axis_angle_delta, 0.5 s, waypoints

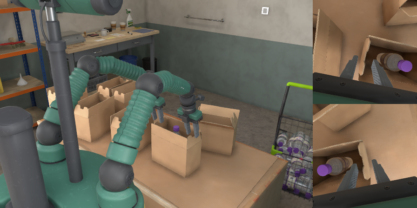R 628 -100 248, 26 0 -97, -1 -100 0, 38. L 631 126 248, 26 0 -97, -1 -100 0, 38. Base. Camera -407 -791 978, 68 61 -42, 66 -75 -1

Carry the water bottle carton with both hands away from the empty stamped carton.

right position: 2.2 -0.6 -8.0; rotation: 0.99 -0.02 -0.12 0.3; gripper: 3.3
left position: 2.2 0.2 -8.0; rotation: 0.00 -1.00 -0.02 0.3; gripper: 3.3
base: 0.0 0.0 0.0
